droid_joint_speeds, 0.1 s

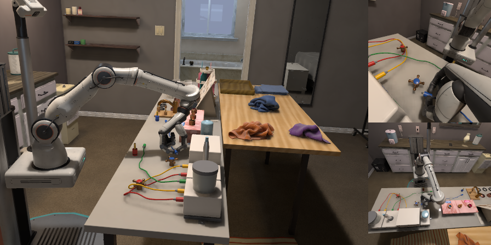R joints -6 41 67 -61 123 146, 647 -50 29, 21 -34 -92, -98 -14 -17, 0, tips 24 49 155, 27 77 157, 9 61 96, -14 57 86, -30 57 77. Torso joints 350. Base. Camera 547 -1403 672, 9 94 -34, 100 -8 4

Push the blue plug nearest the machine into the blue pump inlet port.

[0.03, -0.15, 0.11, -0.45, 0.12, -0.74, 1.00, 0.007, 0.027, -0.016, -0.001, -0.020, -0.017, 0.000, 0.000, 0.000, -0.009, 0.001, -0.010, 0.000, 0.000, 0.000, 0.000, 0.000, 0.000, 0.00]
